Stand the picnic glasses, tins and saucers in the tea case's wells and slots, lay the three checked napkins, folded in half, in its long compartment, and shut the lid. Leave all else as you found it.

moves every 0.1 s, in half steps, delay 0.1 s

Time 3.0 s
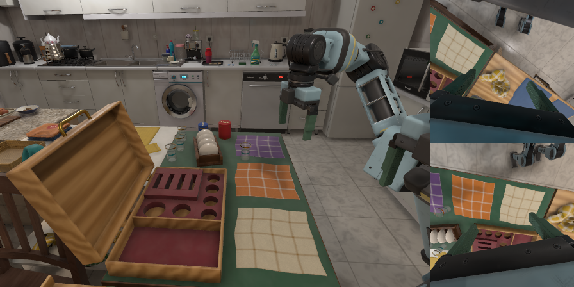C527 R557571408501600500530500405110e620531449 L578561321499600501531501405110e598543256

B498459519
B498459519
B498459519
B498460519
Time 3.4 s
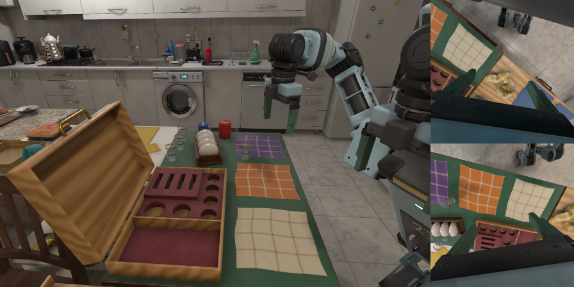C527 R547571420501600500536500407110e608531463 L574561334499600500537501407110e598543269

B498460519
B498460519
B499460518
B499461518
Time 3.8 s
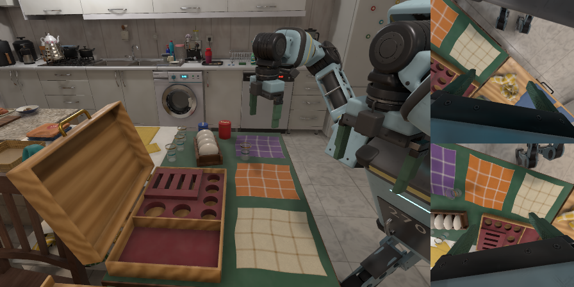C527 R538571430501600500541500409110e597531477 L570561346499600500542501409110e597543282

B498462518
B498463518
B498464517
B498464516
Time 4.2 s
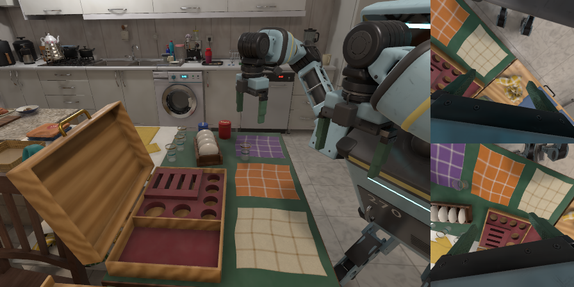C527 R529571437501600500546500411110e584531488 L565561355499600500546501411110e596543294

B498465515
B499466515
B499468515
B499470515
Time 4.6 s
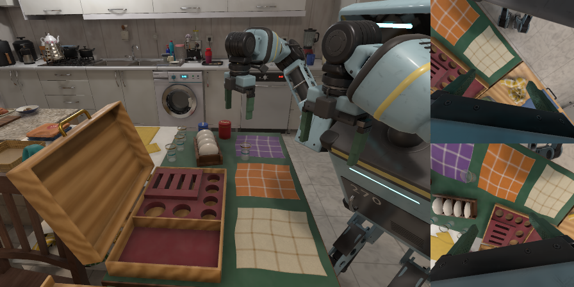C527 R519571446501600500550500414110e573531499 L560561366499600500551501414110e594543305

B498472514
B498473513
B499474511
B499476511
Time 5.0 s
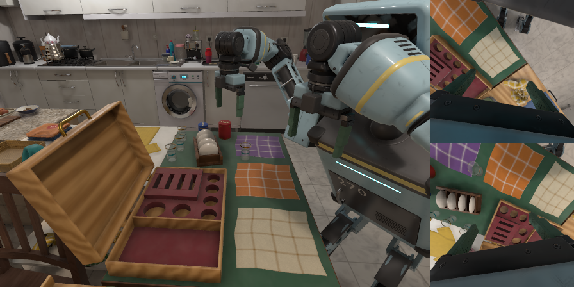C527 R512571452501600500554500416110e563531507 L556561373499600500554501416110e592543314

B499478510
B499480510
B499481509
B499483508
